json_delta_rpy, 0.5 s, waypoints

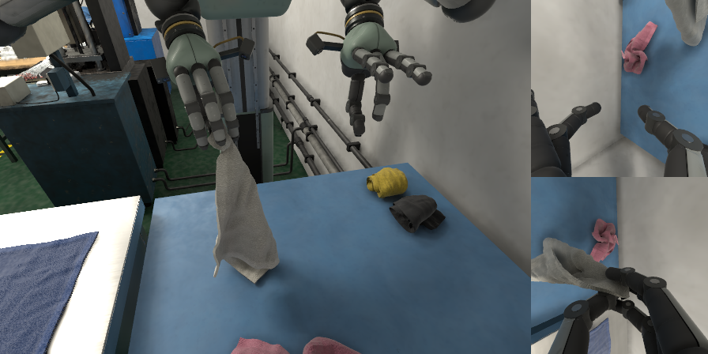R 555 -104 1185, 72 19 -67, 67 5 74, 0, tips 0 -2 143, 23 -8 141, 0 14 149, -23 -10 141. L 556 125 1186, 72 -18 -67, -67 6 -74, 49, tips 0 34 145, 23 -103 129, 0 -32 146, -23 -102 129. Base. Camera 904 -99 1378, -77 14 -62, 19 98 -2

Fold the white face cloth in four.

{"right": {"position": {"x": 0.0, "y": 0.0, "z": 0.1}, "thumb": {"thumb_x": 0.0, "thumb_y": 18.6, "thumb_z": -11.9}, "index": {"index_x": 0.0, "index_y": -1.3, "index_z": -0.9}, "middle": {"middle_x": 0.0, "middle_y": -22.2, "middle_z": -9.3}, "ring": {"ring_x": 0.0, "ring_y": -1.0, "ring_z": -0.2}}, "left": {"position": {"x": 0.0, "y": 0.0, "z": 0.1}, "thumb": {"thumb_x": 0.0, "thumb_y": -0.2, "thumb_z": 0.0}, "index": {"index_x": 0.0, "index_y": 0.1, "index_z": 0.1}, "middle": {"middle_x": 0.0, "middle_y": -0.5, "middle_z": -0.3}, "ring": {"ring_x": 0.0, "ring_y": 0.4, "ring_z": 0.3}}, "base": {"forward": 0.0, "left": 0.1, "turn_left": 0.0}}
